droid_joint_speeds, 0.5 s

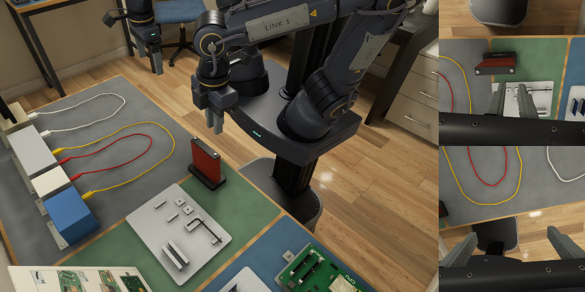R joints -3 9 10 103 -22 74 21, 394 -207 237, 0 0 -100, 0 -100 0, 110. L joints -10 14 16 103 -23 73 -145, 391 134 230, 0 0 -100, -2 100 0, 19. Torso joints 501. Base. Camera 671 565 699, -39 -57 -72, -82 57 -1

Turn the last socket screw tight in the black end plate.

done
